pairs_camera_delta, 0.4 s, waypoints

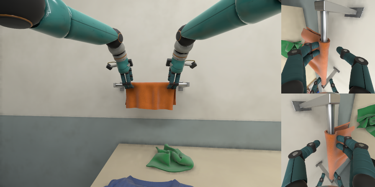R 153 -57 588, -5 65 76, -6 75 -65, 43, tips 0 -30 145, 12 30 147, -12 29 147. L -54 -60 611, 22 66 72, 6 -75 66, 44, tips 0 31 146, 12 -30 146, -12 -30 146. Base. Head 6 0. Camera 1116, 0 -100 0

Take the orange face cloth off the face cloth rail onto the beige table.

R: position x=+0 y=+0 z=+0 thumb thumb_x=+0 thumb_y=+1 thumb_z=+0 index index_x=+0 index_y=+0 index_z=+0 middle middle_x=+0 middle_y=-1 middle_z=+0 | L: position x=+1 y=-1 z=+0 grip=-1 thumb thumb_x=+0 thumb_y=+0 thumb_z=+0 index index_x=+0 index_y=+1 index_z=+0 middle middle_x=+0 middle_y=+1 middle_z=+0 | base forward=+0 left=+0 turn_left=+0.0 | head pan=+0.1 tilt=+0.2
